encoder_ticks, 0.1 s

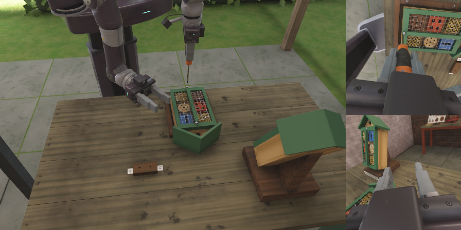R joints -15 41 81 62 0 -91 0, 506 -70 219, 96 26 -5, 26 -97 0, 46. L joints -10 14 37 111 0 18 71, 356 137 251, -1 0 -100, 87 -49 -1, 27. Torso joints 872. Base. Camera 1026 -342 763, -60 36 -71, 52 86 0
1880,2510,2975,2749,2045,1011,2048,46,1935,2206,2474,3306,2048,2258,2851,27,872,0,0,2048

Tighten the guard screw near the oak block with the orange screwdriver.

1879,2510,2974,2749,2046,1011,2048,46,1936,2206,2474,3307,2054,2257,3152,17,872,0,0,2048
